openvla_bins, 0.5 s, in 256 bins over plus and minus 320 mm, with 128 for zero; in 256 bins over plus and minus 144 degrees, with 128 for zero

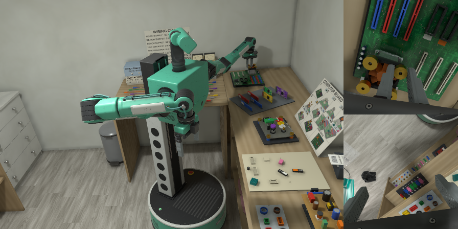R 70 125 1196, 11 85 51, 56 -48 68, 110. L 650 -407 2461, 10 85 51, -99 14 -4, 21. Base. Camera 1085, -11 -85 -51

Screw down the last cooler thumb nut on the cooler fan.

128 128 128 128 128 128 255 128 128 128 130 141 136 39 128 128 128
